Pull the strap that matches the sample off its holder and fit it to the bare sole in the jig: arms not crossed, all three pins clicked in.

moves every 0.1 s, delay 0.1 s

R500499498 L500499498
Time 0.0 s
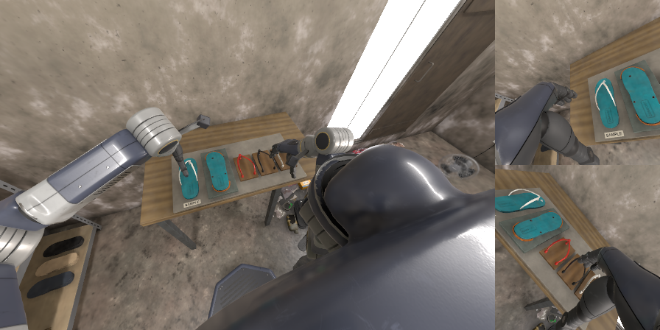C552 R532622348500600500441500581096t515488623i521606624m504606625r487607622l472604602e555629281 L444601334500600500559500419096t515512623i521394624m504394625r487393622l472396602e399567265

Lm500502500
Li498500500m500519499r500511501l500502501
Li496500500m500544485r500542494l502524507
Li495500500m502554462r502563467l506554496
Lm502539457r503549448l507560468
Li498500500m502516470r502521458l505537455
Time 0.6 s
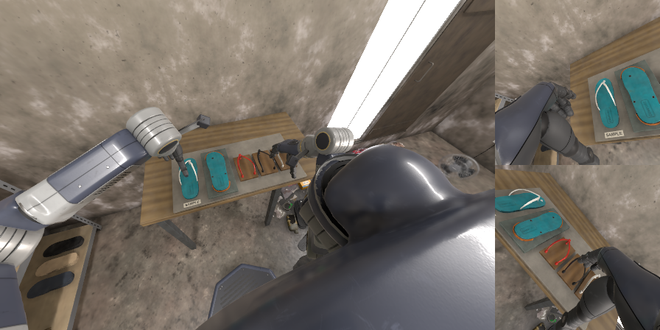C552 R532621347500600500441500581096t515488623i521606624m504606625r487607622l472604602e556629281 L444601334500600500559500419080t515512623i517394624m504440608r488439612l474425609e399567265

Ll501510466
Lm500501494
Lm500500496r500500498l500498495
Rm500498500 Lr500500498l500499497
Ri498500500m500481499r500489501l500498501 Lr500500498l501500498
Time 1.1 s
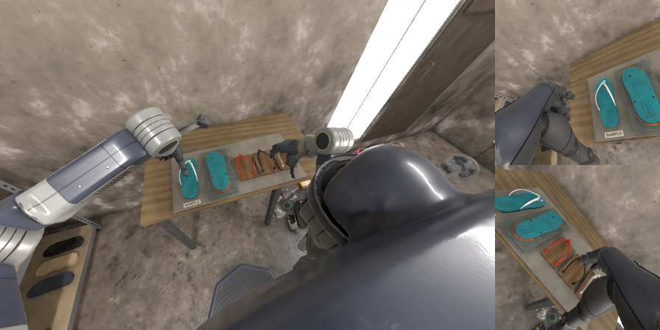C552 R532621347500600500441500581096t515488623i521606624m504606625r487607622l472604602e556629281 L444601334500600500559500419072t515512623i515394624m506456576r490460570l478461562e399567265

Ri496500500m500456485r500458494l502476507 Lr500500498
Ri495500500m502446462r502437467l506446496 Lr500500498
Rm502461457r503451448l507440468
Ri498500500m502484470r502479458l505463455 Lr500499499
Rl501490466
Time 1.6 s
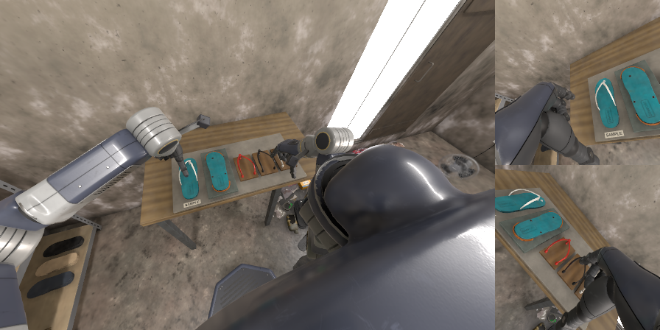C552 R532621347500600500441500581073t515488623i516604624m505547590r489542589l477548596e556629281 L444601334500600500559500419072t515512623i515394624m506456575r490461567l479461560e399567265

Rm500499494
Rm500500496r500500498l500502495
Rm500500497r500500498l500501497 B503498496
Rr500500498l501500498 B511492486
Rr500500498 B521484473
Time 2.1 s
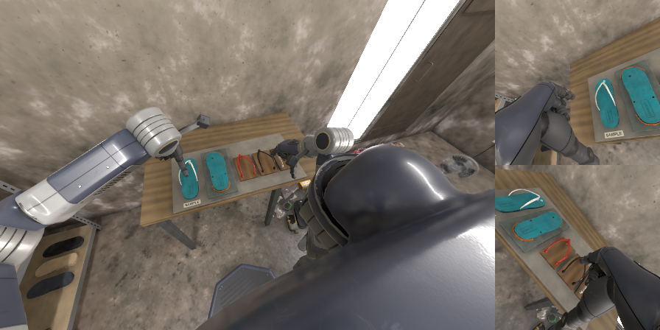C552 R532621348500600500441500581072t515488623i515606624m506544575r490539569l478539561e556629281 L444601335500600500559500419072t515512623i515394624m506456575r490460566l479461560e399567266

R501502504 B531476461
B539470452
Rr500501499 L502502506 B545465444
B548462439
B548461438
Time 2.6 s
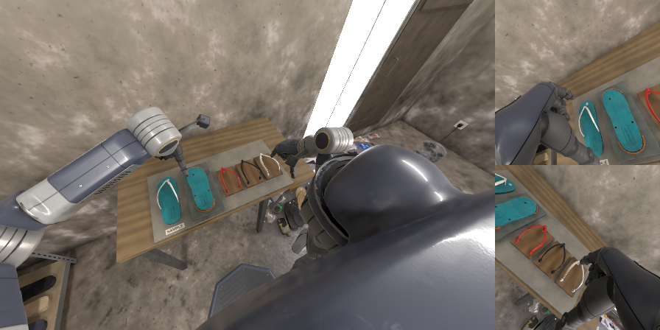C552 R532622348500600500441500581072t515488623i515606624m506544574r490540567l479539560e556629281 L444601335500600500559500419072t515512623i515394624m506456575r490460566l479461560e400567266

B546463441
B542466446
B536472453
B528478464
B519486476
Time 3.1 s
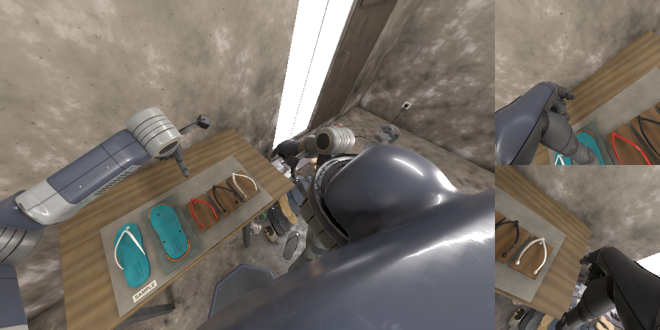C552 R532622347500600499441501581072t515488623i515606624m506544574r490540567l479539560e556629280 L444601334500600499559499419072t515512623i515394624m506456575r490460566l479461560e399567266

B509494489
hold
hold
hold
hold
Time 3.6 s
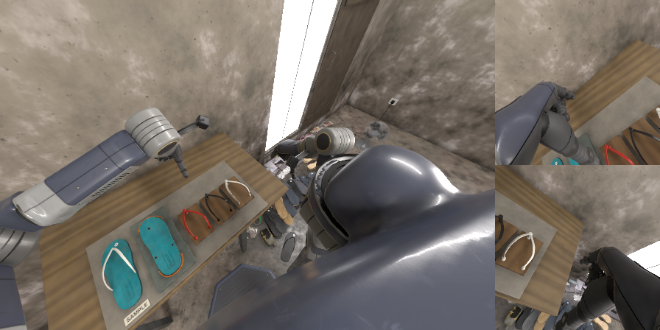C552 R532621347500600500441500581072t515488623i515606624m506544574r490540567l479539560e556629281 L444601334500600500559500419072t515512623i515394624m506456575r490460566l479461560e399567266

hold
hold
hold
hold
R498501497500498500500t500502501i500498501 L501502498500502500500t500498501i500502501
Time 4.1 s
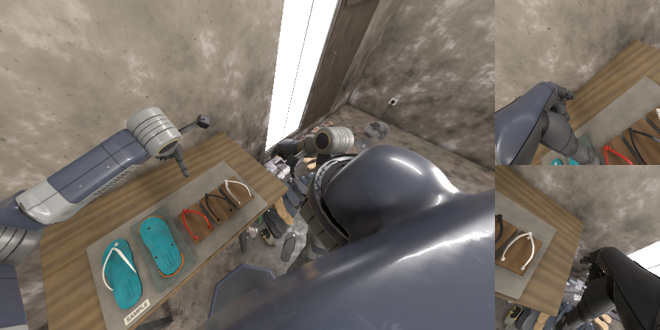C552 R532622347500600500441500581072t515488623i515606624m506544574r490540567l479539560e555629280 L444601334500600499559500419072t515512623i515394624m506456575r490460566l479461560e399567265

R496504498500495500500t500510502i500490502e493502500 L503506501500504500500t500490502i500510502
R494509499500491500500t500512501i500488501e488503498 L505512504501507500500t500488501i500512501
R492512499500489500500t500513501i500490500e490503496 L507517507501510500500t500487501i500511500
R490513499501487501500t500508500i500494499 L508520507501512500500t500492500i500506499
R489514498501485501500i500491499 L509520506501512500500i500509499
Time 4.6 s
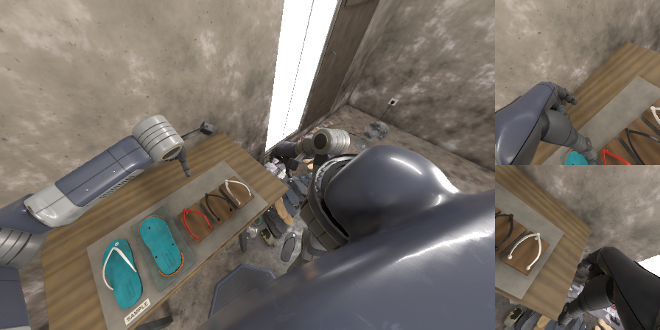C552 R530625347500600499432501573053t515500626i515592626m506544574r490540567l479539560e552630280 L446606337500600500550500414053t515500626i515408626m506456575r490460566l479461560e399570265

R490515498500485500500t500503498i500489500 L509520506501512500500t500497498i500511500
R490514498500486500500t500509500i500489500 L510520507500512500500t500491500i500511500
R490514498500486501500t500511500i500488500 L509520508501512500500t500489500i500512500
R489515499501486501500t500511500i500488500 L509521508501513499500t500489500i500512500e500508497
R489515499501486500500t500509500i500493500 L509521507501513499500t500491500i500507500
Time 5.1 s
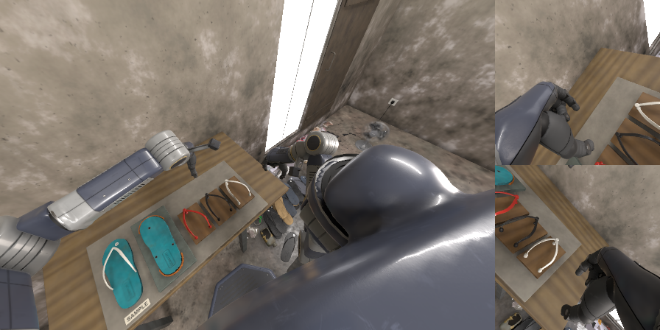C552 R524634347499600499414499551033t515511625i515576626m506544574r490540567l479539560e549631278 L451618342500600501529501404034t515489625i515424626m506456575r490460566l479461560e400576264

R490514498500485500500t500509500i500495500 L509520507501512500500t500491500i500505500
R490514498500485501500t500510500i500496500 L509520507501512500500t500490500i500503500
R490515498500486501500t500504499i500493499r500500499l500500499 L509520507501512500500t500496499i500507499m500500499r500500499l500500499
R490515498500486501500t500502500i500498500 L509520507501512500500t500498500i500502500m500501500l500499500
R490514498501486500500t500505499i500495499 L510521507501513499500t500495499i500505499m500500499
